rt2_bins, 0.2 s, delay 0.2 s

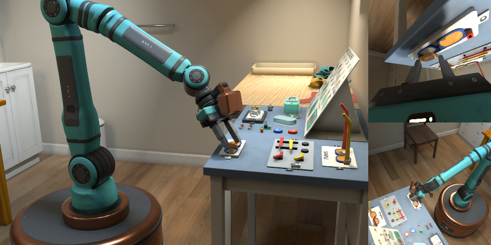R 617 130 38, 65 -6 -76, 10 100 0, 44. Camera 1307 -836 432, -65 71 -27, 74 67 -3

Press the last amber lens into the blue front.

0 128 128 125 128 128 129 161
